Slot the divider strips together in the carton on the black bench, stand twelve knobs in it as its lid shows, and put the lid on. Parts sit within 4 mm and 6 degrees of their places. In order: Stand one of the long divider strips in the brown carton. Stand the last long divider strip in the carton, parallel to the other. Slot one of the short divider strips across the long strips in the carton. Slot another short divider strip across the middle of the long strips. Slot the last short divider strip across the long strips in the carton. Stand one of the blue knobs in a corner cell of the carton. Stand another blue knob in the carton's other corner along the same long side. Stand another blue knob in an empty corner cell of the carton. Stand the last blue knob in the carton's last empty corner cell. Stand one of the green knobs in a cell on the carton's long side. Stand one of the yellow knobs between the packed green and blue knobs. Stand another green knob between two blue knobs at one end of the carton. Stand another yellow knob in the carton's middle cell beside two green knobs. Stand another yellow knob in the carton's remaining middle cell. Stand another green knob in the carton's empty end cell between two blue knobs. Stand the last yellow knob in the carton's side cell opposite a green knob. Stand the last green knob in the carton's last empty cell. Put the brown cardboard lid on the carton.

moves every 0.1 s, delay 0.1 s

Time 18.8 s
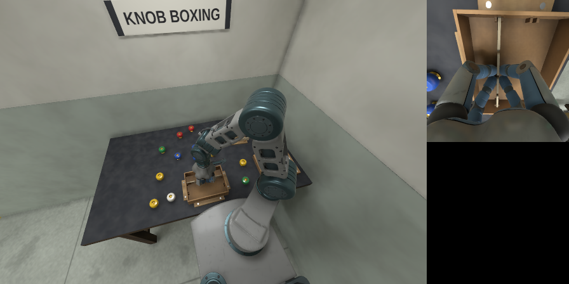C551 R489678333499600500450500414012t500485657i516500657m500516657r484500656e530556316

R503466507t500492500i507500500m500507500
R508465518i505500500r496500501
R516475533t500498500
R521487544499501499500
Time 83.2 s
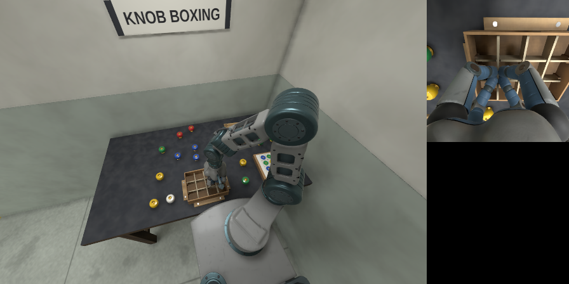C551 R502675331500600501414500551005t500488656i513500656m500512657r488500657e541553310

R500510500i486501492m498483490e494506499
R500508500i486501492m498483490r518501489
R500505500i486501492m498483490r518501489
Ri486501492m498483490r518501489
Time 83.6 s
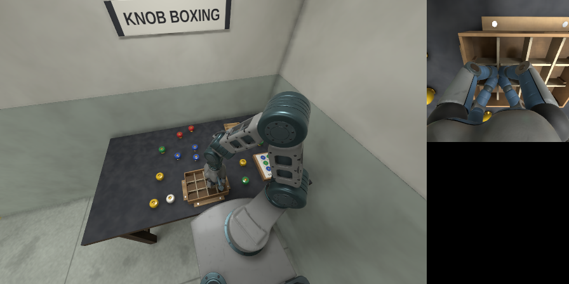C551 R502679331500600501414500551005t500488656i513500656m500512657r488500657e539555310

Ri486501492m498483490r517501489
R500501500i486501492m498483490r518501489
Ri486501492m498483490r518501489
Rt500507496i490501494m498487493r513501492
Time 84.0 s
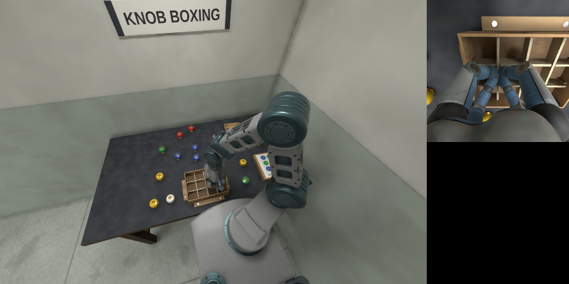C551 R502679331500600501414500551005t500488656i513500656m500512657r488500656e539555310

Rt500502499i496500498m499496498r505500498
R500500500t500499500i501500500m500501500r499500500
Rt500497500i502500500m500502500r498500500
Rt500498500i502500500
hold
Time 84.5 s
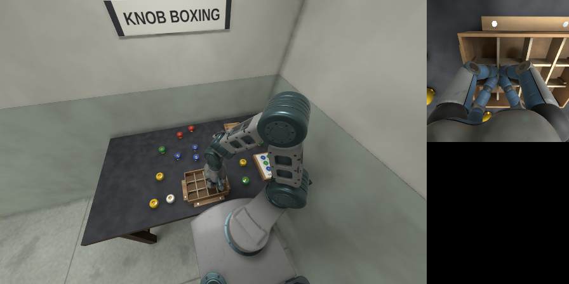C551 R502679331500600501414500551009t500486657i514500656m500514657r486500657e539555310

Rt500498500i503500500m500502500r498500500
R500497500m500503500r498500500
R500494500t500495500i506500500m500506500r494500500
R500490500i506500501m500506500r494500500
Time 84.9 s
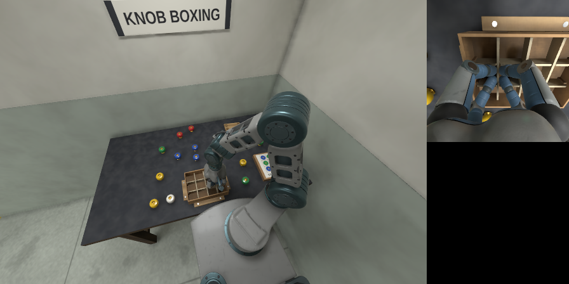C551 R502678331500600501414500551013t500484657i517500656m500516657r484500657e539555310

R500486500t500493500i506500501m500507500r493500500
R500481500t500495501
R501477502t500493501i506500501m500507501r493500501
R508475512500503500500t500487501i513500501m500513501r487500501
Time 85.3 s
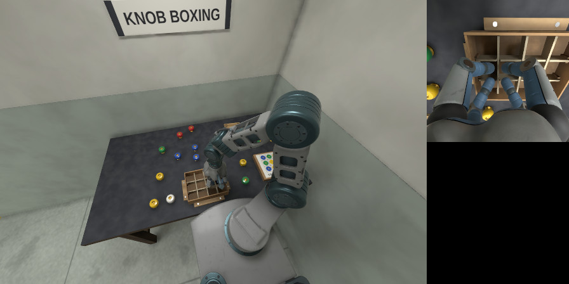C551 R502672330500600501414500551028t500477657i523500657m500523657r477500657e544553308

R516476524500505500500
R523483535500507500500m500508500r492500500
R527491542501508500500
R530497545501509499500
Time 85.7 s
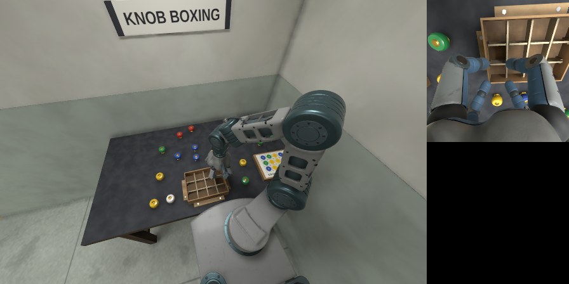C551 R508663340500600501418499557052t500464658i535500658m500535658r465500658e552551305

R530499545501509499500
R530500545501509500500
R530500546502509500500
R530500546502509500500
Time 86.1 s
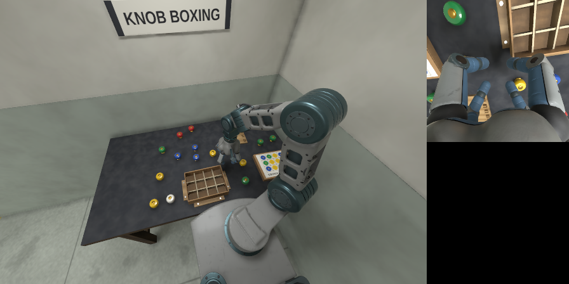C551 R521662358500600501425499567054t500464658i536500658m500536658r464500658e553552311

R529500545501509500500
R529500545501509500500
R530500545502509499500e505512523
R530500545502509499500
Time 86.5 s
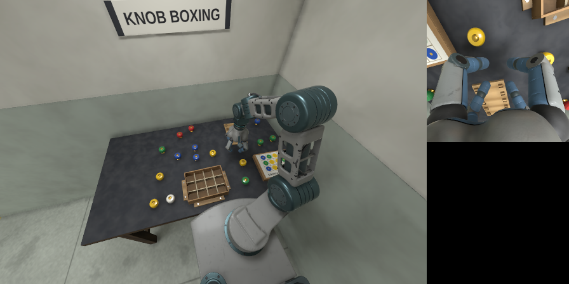C551 R533662378500600502435498576054t500464658i536500658m500537658r464500658e554555321

R530499545501509500500
R529499546501508500500
R529500545502508500500
R529500545502509500500
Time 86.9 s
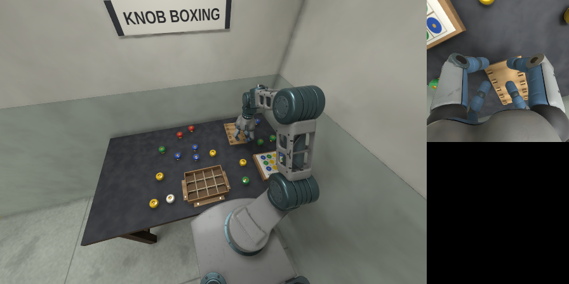C551 R546662397501600503445498583054t500464658i536500658m500537658r464500658e557561333

R530500545502509500500
R530500545501509500500
R530500545501509499500
R529500546502509499500
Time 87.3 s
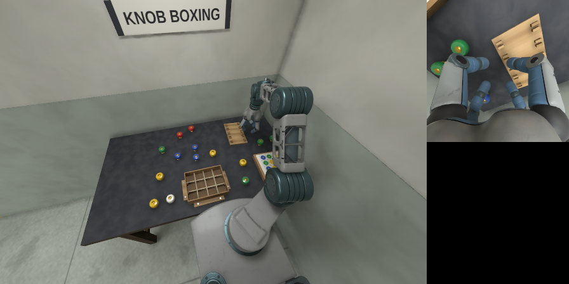C551 R559662416501600504456496590054t500464658i536500658m500537658r464500658e560569346

R528501546502509500500
R529502545502509500500
R528505544501508499500
R523511536501507499500
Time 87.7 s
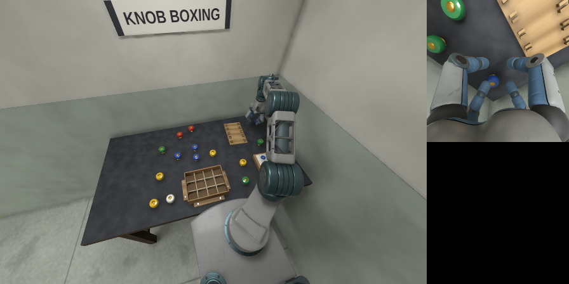C551 R572662435501600505469495595054t500464658i536500658m500537658r464500658e562582361

R515515526502506500500
R509510514
hold
hold
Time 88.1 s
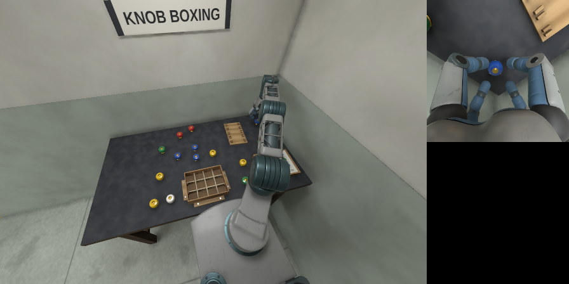C551 R579667446501600506477495597054t500464658i536500658m500537658r464500658e562599372

hold
hold
R504504501500500499500
R508509502501500499500
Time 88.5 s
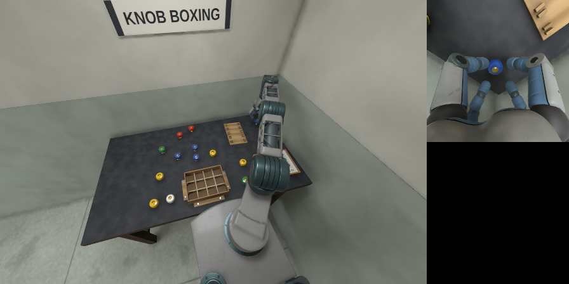C551 R579667446502600507476494597054t500464658i536500658m500537658r464500658e562599372

R507516502
R504520501
R500520502
R500517502t500507500i493500500m500493500r506500500
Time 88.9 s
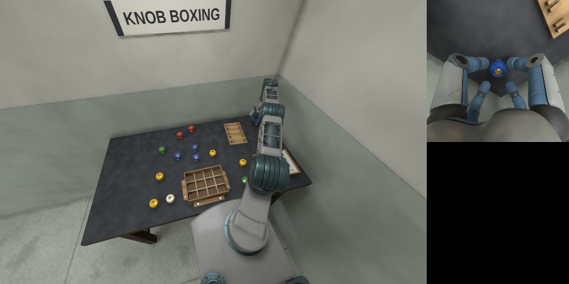C551 R582673447502600507476493597054t500464658i536500658m500537658r464500658e563602372

R501511501t500513500i487500500m500487500r512500500
R501505500t500513500i487500500m500487500r512500500
Rt500513500i487500500m500487500r513500500
Rt500503498i495500497m500494497r504500498
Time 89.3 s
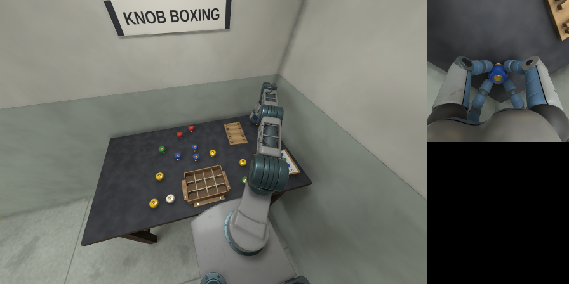C551 R582678447503600507476493597036t500474658i527500659m500528659r472500658e562605373

Rt500507495i488500493m500487493r511500494
Rt500512492i481500489m500480489r518500490
Rt500513493i480500490m500480490r519500490
R499491499i481500491r518500491
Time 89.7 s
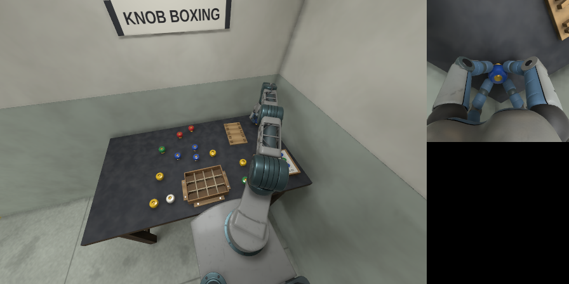C551 R582678447503600507476493597034t500474657i526500658m500527658r473500658e563605373

R498476498t500512495e501488497
R492463492r518500492e502473489
R483459482501500502500e504453479
R473466472501500503500e503446468
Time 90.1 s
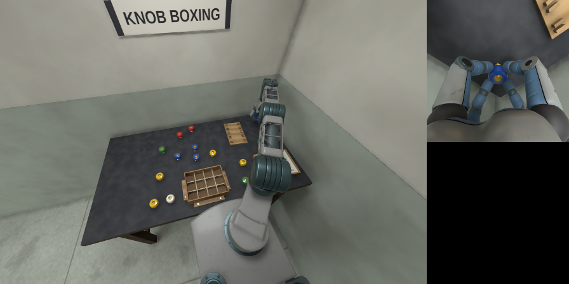C551 R580669446503600508476493597034t500475657i526500658m500527658r473500657e563599371

R465479464500500503500
R461491460500500503500
R459497459500500504500
R459499458500500504500
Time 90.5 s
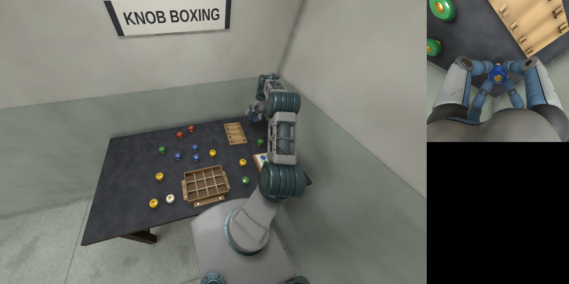C551 R567660433499600509477491597034t500475657i526500658m500527658r473500657e562578357

R460500459500499504500
R460500459500499504500
R460500459500500503500
R460500459500500503500
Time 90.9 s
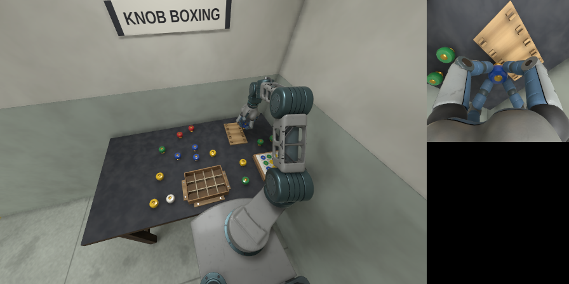C551 R550660416495599511477488597034t500475657i526500658m500527658r473500657e559566343

R460500459500500504500
R460500459500500504500
R461499459500500503500e494490473
R460499460500499503500
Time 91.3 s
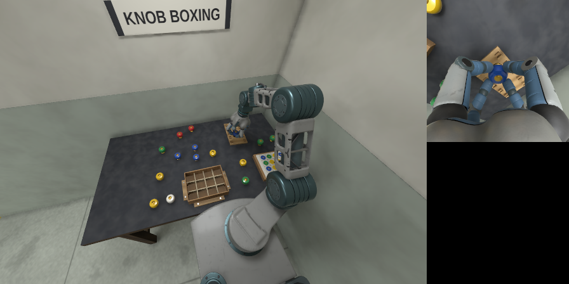C551 R533660398490599512478486597034t500475657i526500658m500527658r473500657e555559330

R461500460501499503500
R460500460501500503500
R460500459500500504500
R460499459500499504500
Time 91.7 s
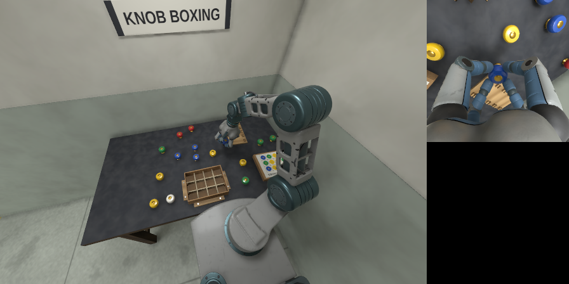C551 R516660381486598513478484596034t500475657i526500658m500527658r473500657e552555320

R461500460500499503500
R460500460500500503500
R460500459500500503500
R460500459501499503500
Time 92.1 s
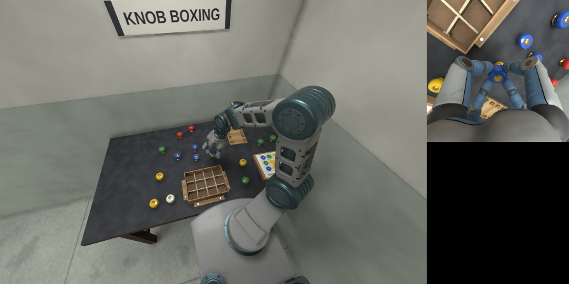C551 R499660364482597514478482596034t500475657i526500658m500527658r473500657e549552313

R460500460501499503500
R461501460500500503500
R461503460500500503500e485502494
R466508464500500503500
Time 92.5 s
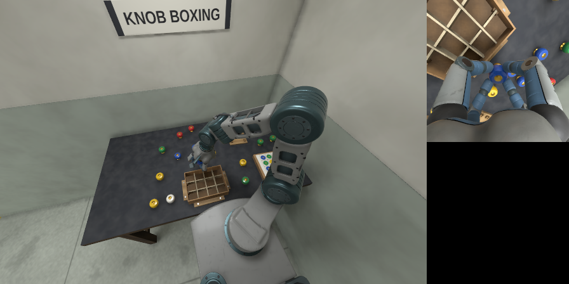C551 R482660347478596515479480596034t500475657i526500658m500527658r473500657e545551309

R474514472500500503500
R483514483
R493507493500499501500
hold
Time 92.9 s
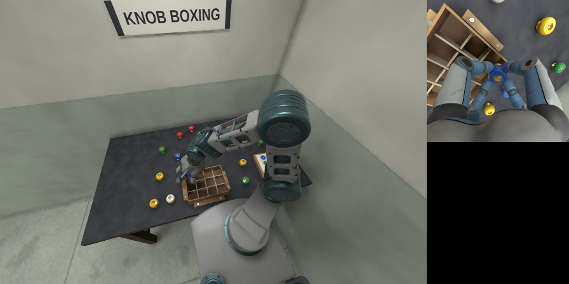C551 R470665335475595516480479596034t500475657i526500658m500527658r473500657e537553308

hold
R500500501
Rt500511496m500480490
hold
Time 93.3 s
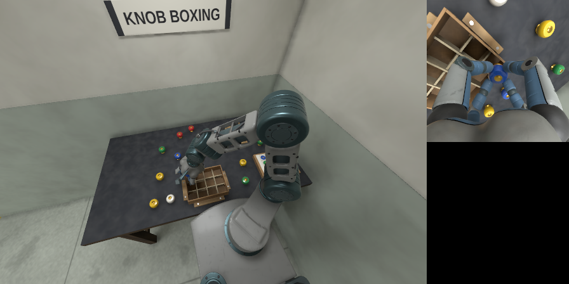C551 R470665335474595516479479595034t500475657i526500658m500527658r473500657e536553309

R500504500
R500512499500500501500
R500517498
R500515499
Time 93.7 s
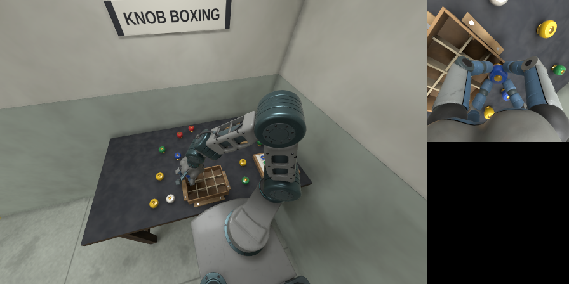C551 R470667335474595516479478595034t500474657i526500658m500527657r473500657e535554309

R500511500t500506498i490500496m500490496r509500496
R500506500t500500499i499500500m500500501r499500500
R500502500t500498500i502500500m500502500r498500500
Rt500496500i504500500m500504500r496500500
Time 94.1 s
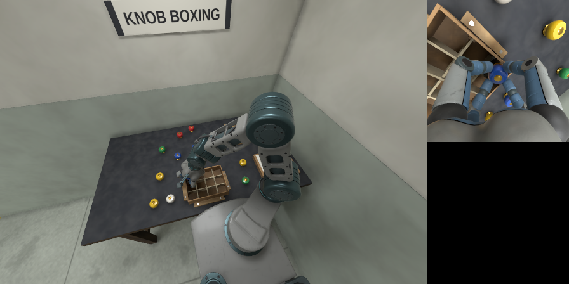C551 R469672334473595516479478595035t500474657i527500658m500528658r472500657e531555310

R500500500t500494500i506500499m500505499r495500500
Rm500504499r496500500
Ri503500500m500502500r498500500
R500499500t500496500i504500500m500504500r496500500
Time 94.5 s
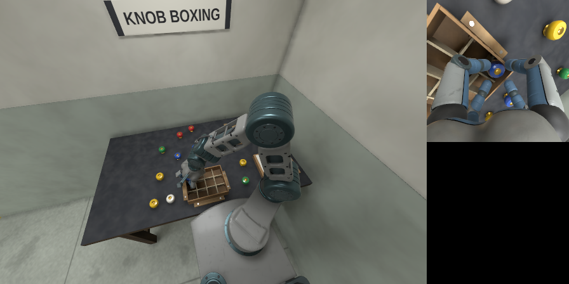C551 R469672334473595516479478595046t500468657i532500657m500533658r467500657e531555310

R500493500m500503500
R500487502500499500500i503500500
R501482512500494497500r499500500
R502482523499489494500
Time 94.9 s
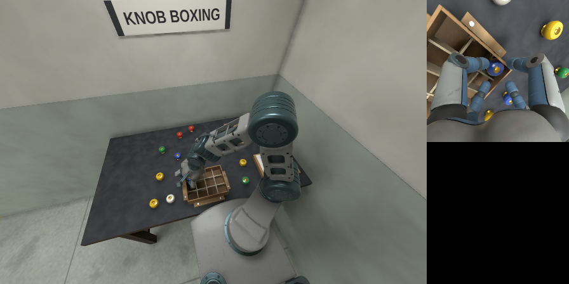C551 R469670335473595516479478595053t500464657i536500657m500536657r464500658e533554310

R501487532498485492500
R502493536498483491500
R502497537498483491500
R502500537498483491500
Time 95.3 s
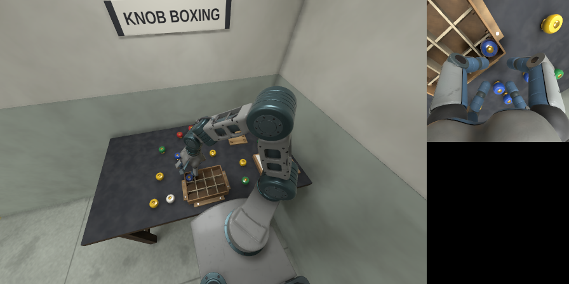C551 R470664347481598509458484589053t500464657i536500658m500536657r464500658e533554316

R502501537498483491500
R501503537498483491500
R501506533498483491500
R501509528499484492500
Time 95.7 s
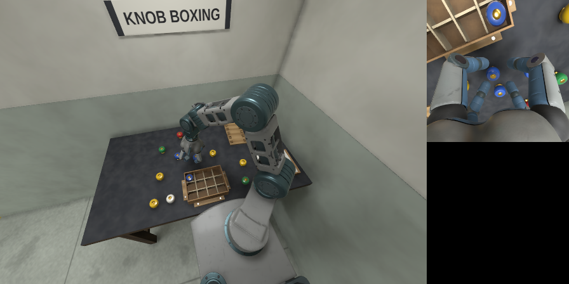C551 R472664362492600502436494576053t500464657i536500658m500536657r464500658e525558326

R501507517500490495500
hold
R500500500
hold
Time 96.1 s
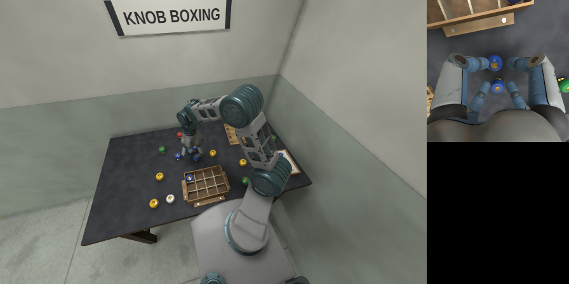C551 R472667370500600500424500565053t500464657i536500658m500536657r464500658e519562332

hold
R504513497
R508526495500501500500
R507527496e497511504
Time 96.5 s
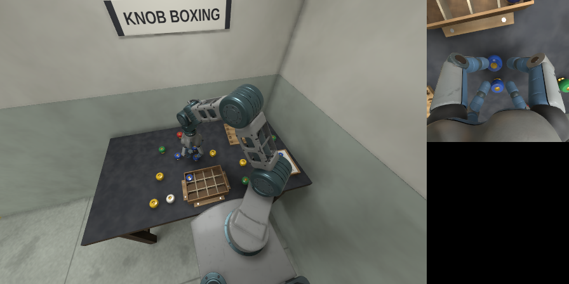C551 R473669369500600500425500566053t500464657i536500658m500536657r464500658e519562333

R503519498t500505500i494500500m500494500r506500500
R501510499t500511500i488500500m500488500r512500500
R500505500t500511500i488500500m500488500r512500500
Rt500512500i488500500m500488500r513500500
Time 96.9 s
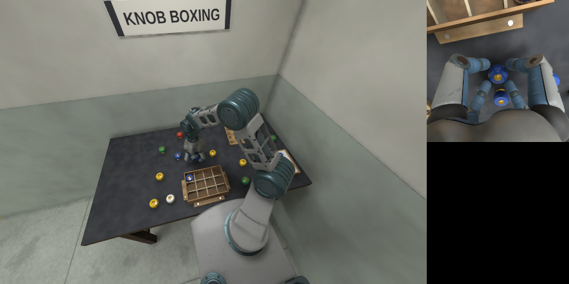C551 R474678368500600500425500566043t500469657i531500658m500531658r469500658e518566334

Rt500501499i497500498m500497498r503500498
Rt500505497i490500495m500489495r510500495
Rt500510494i483500491m500482491r517500491
Rt500508496i487500494m500486494r514500494
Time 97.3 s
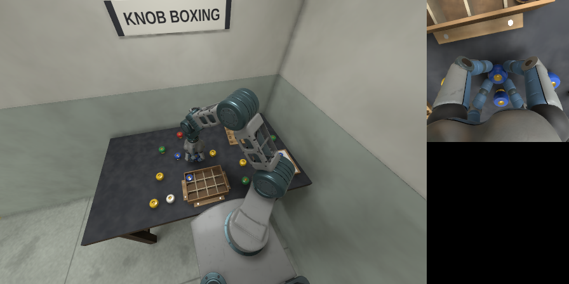C551 R474678368500600500425500566036t500473658i527500658m500528658r472500658e518566334

R501492500
R502478499t500507497
R507467494502504499500
R514466487505510499500t500508497i487500494m500486494r514500494
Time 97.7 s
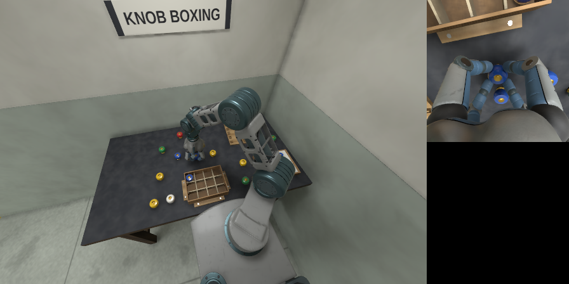C551 R475674368500600500425500566035t500473657i527500657m500527658r473500658e519564333

R521473480508515498500t500509497i485500494m500484493r516500493
R527481476509517497500t500510496i483500493m500482492r518500492
R530489474508517497500t500511495i482500492m500481491r519500491
R531496473508517498500
